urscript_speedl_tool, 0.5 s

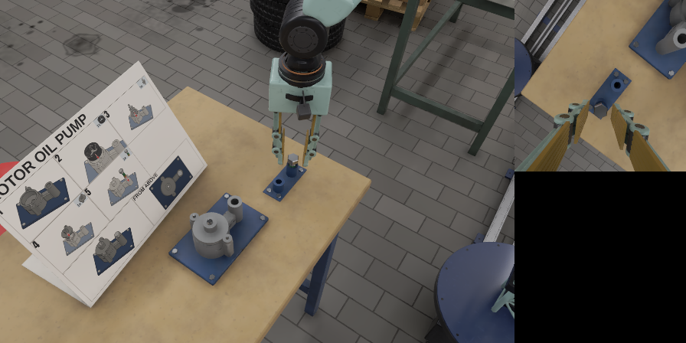R 88 788 696, 0 100 0, -99 0 10, 45. Camera 862, 0 77 63, 100 0 0

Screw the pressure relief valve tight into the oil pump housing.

speedl(in_tool([0.001, 0.000, 0.000, 0.00, 0.00, 0.00]), a=5)
rq_move(255)
